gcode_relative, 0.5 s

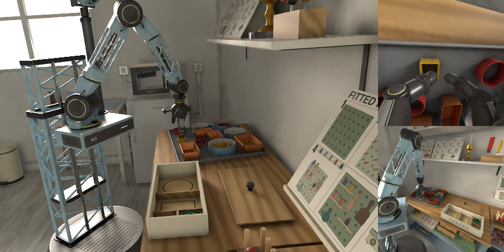R 345 433 71, -9 9 -99, -66 74 13, 12, tips 0 -19 176, 30 123 159, 0 16 178, -30 121 160. Camera 1256 -890 604, -52 80 -30, 85 52 -6

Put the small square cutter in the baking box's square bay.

G91 G1 X1.1 Y-0.1 Z-20.5 A0.0 B0.0 C0.0 S11.8
